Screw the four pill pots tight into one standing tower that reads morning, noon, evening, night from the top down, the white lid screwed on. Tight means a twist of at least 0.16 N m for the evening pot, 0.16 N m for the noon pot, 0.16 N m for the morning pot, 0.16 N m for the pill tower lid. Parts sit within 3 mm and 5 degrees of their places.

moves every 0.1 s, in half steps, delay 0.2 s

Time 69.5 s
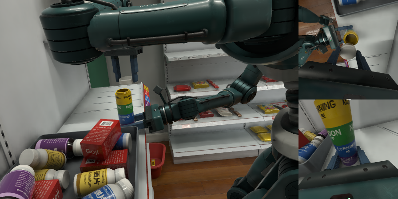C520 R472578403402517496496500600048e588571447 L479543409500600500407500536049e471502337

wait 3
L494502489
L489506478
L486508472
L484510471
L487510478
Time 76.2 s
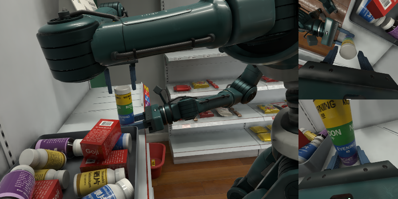C520 R472578403402517496496500600048e588571447 L475548402500600500406500467062e472507330

L500500498500406498500
L500500500500406498500
L500502500500406498500
L500502500500404500500
L500500500500404500500
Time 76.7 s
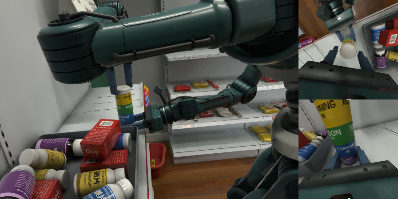C520 R472578403402517496496500600048e588571447 L475548402500600500461500408062e472508329

L500500500500406500500
L500500500498404498500
L500500500498406498500
L500500500500406500500
L500500500500404500500
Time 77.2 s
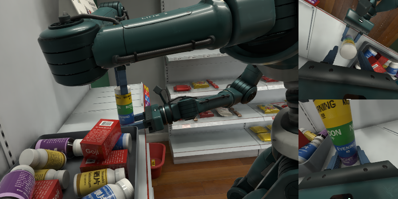C520 R472578403402517496496500600048e588571447 L475548402501600500546500411062e472509330

L500500500500404500500
L500500500500406500500
L500500500500406500500
L500500500500406498500
L500500500500406498500
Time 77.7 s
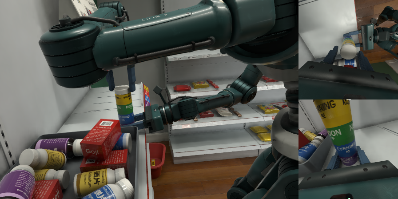C520 R472578403402517496496500600048e588571447 L475548402500600500599500486062e472510330

L500500500498404498500
L500500500498406500500
L500500500500406500500
L500500500500406500500
L500500500500404500500
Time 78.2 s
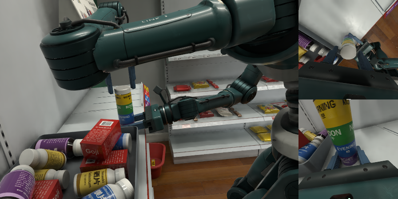C520 R472578403402517496496500600048e588571447 L475548402500600500580500560062e472510330

L500500500500404500500
L500500500500404498500
L500500500498406498480
L500500500498432500500
L500500500500470500500
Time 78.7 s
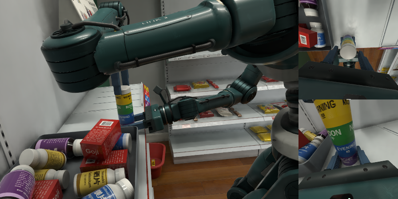C520 R472578403402517496496500600048e588571447 L475548402500600500496500600060e472511330

hold
hold
hold
L500502502500500500492
hold
L500502500500502500500
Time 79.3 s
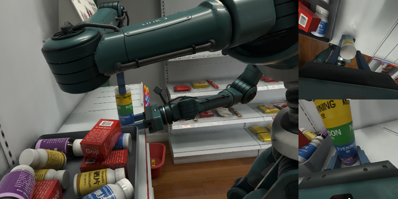C520 R472578403402517496496500600048e588571447 L475548402500600500483500598049e472512330

L500502500500522500500
L500502500500552500500
L500502500502576500500
L500502500502588500500
L500502500500594500500
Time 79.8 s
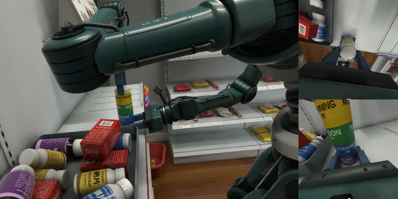C520 R472578403402517496496500600048e588571447 L475548402500600500516500599049e472511330

L500500502500596502500
L500500500502596502500
L500500500502594500500
L500500500502594500500
L500502500500596502500
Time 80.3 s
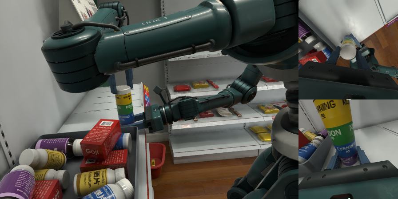C520 R472578403402517496496500600048e588571447 L475548402500600500589500545049e472511330

L500502500502596502500
L500500500502596502500
L498502500500594502500
L498502500500596502500
L498502500502594502500
